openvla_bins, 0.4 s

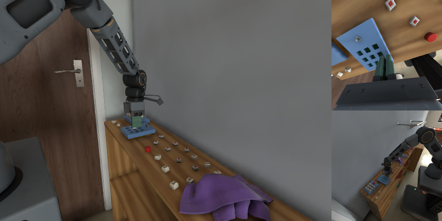R -123 56 701, -2 96 28, 33 27 -90, 3. Base. Camera 318, 2 -96 -28

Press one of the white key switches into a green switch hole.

98 118 164 128 88 116 0 128 128 128
